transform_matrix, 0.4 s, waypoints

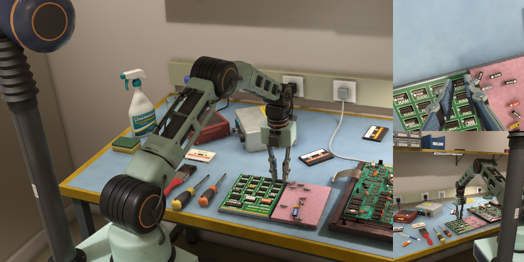R 658 35 864, 0 0 -100, 27 -96 0, 22. Base. Camera -585 -769 1815, 65 60 -46, 63 -77 -10
matrix: 0.964 0.265 0.000 0.658 0.265 -0.964 0.002 0.035 0.001 -0.002 -1.000 0.864; gripper: 0.022
base: 0.000 0.000 0.000

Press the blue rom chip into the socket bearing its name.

matrix: 0.964 0.265 -0.006 0.657 0.265 -0.964 0.002 0.035 -0.005 -0.004 -1.000 0.868; gripper: 0.034
